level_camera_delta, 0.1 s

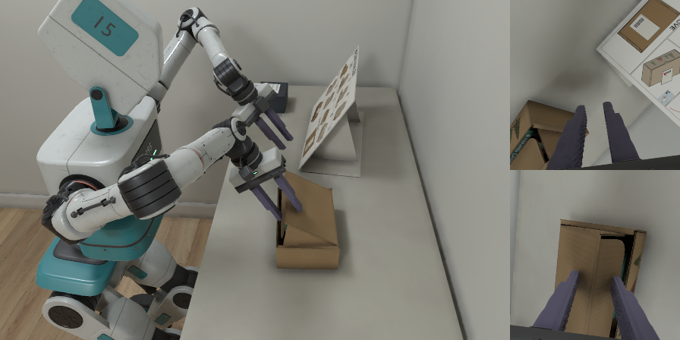R 57 769 881, 51 86 -3, -86 51 5, 46. L 62 734 1141, 58 81 -7, 62 -39 68, 25. Base. Camera 893, -2 59 81, 100 3 0

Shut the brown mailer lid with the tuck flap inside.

R494514500499500490499 L501483548523529505500 B500500500
